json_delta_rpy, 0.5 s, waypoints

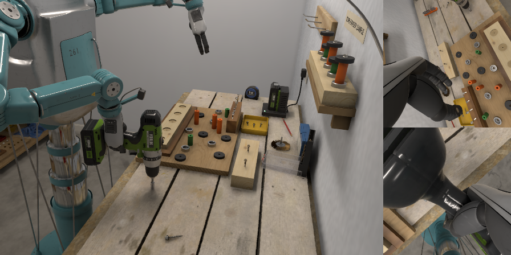R 346 -183 142, -9 73 -68, 7 -67 -74, 0, tips 15 58 109, 21 44 88, 5 37 78. L 492 219 363, 13 45 -88, -44 82 36, 43, tips 15 -18 124, 21 -76 126, 4 -76 126. Base. Camera 748 -1034 648, -20 88 -44, 97 24 3

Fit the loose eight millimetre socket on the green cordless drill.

{"right": {"position": {"x": -0.4, "y": -1.5, "z": -1.6}, "rotation": {"roll": -1.7, "pitch": 2.8, "yaw": 0.5}, "thumb": {"thumb_x": 5.2, "thumb_y": 31.6, "thumb_z": -28.5}, "index": {"index_x": -1.9, "index_y": -11.7, "index_z": -13.0}, "middle": {"middle_x": 0.6, "middle_y": -1.9, "middle_z": -9.7}}, "left": {"position": {"x": -0.8, "y": 0.5, "z": 0.3}, "grip": 0.45, "thumb": {"thumb_x": 0.1, "thumb_y": 0.3, "thumb_z": 0.0}, "index": {"index_x": 0.0, "index_y": -0.2, "index_z": 0.0}}, "base": {"forward": 0.0, "left": 0.1, "turn_left": 0.0}}
